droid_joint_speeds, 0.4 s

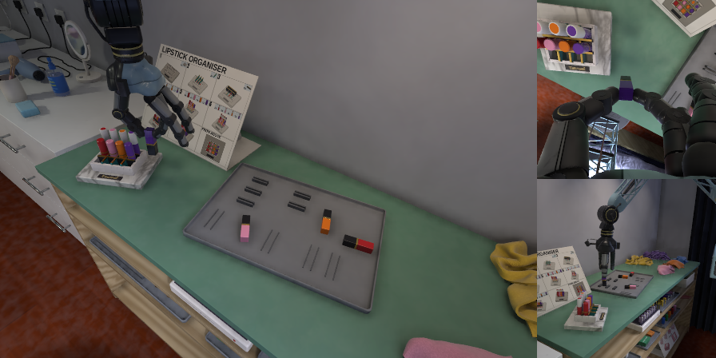R joints 23 44 41 114 132 -39 -64, 655 101 188, 3 0 -100, 40 -91 1, 15, tips 0 -21 176, 30 94 176, 0 17 178, -30 95 176. Torso joints 644. Camera 224 -422 581, 70 30 -65, 45 -89 8

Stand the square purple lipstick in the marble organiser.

[-0.34, 0.01, -0.01, -0.02, -0.03, 0.00, 0.44, 1.00, 0.000, 0.000, 0.000, 0.000, 0.000, 0.000, 0.000, 0.000, 0.000, 0.000, 0.000, 0.000, 0.000]
